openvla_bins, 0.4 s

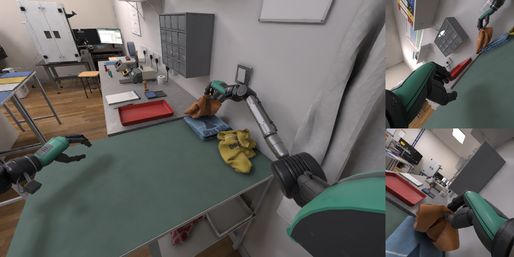R 78 -157 776, -37 33 87, -42 -89 16, 0, tips 17 43 122, 21 59 126, 5 57 125, -12 51 122, -28 53 109. L -412 83 590, 27 22 94, -31 94 -13, 30, tips 15 -24 124, 21 -69 125, 4 -70 125, -12 -70 121, -27 -72 109. Base. Head -28 32. Camera 1390, 3 -82 -57

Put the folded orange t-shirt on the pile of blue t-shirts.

129 133 127 126 129 126 0 128 128 128 128 128 128 128 128 128 128 128 128 128 128 128 128 128 128 128 128 128 79 128 128 128 128 128 128 128 128 128 128 128 128 128 128 128 128 128 128 128 128
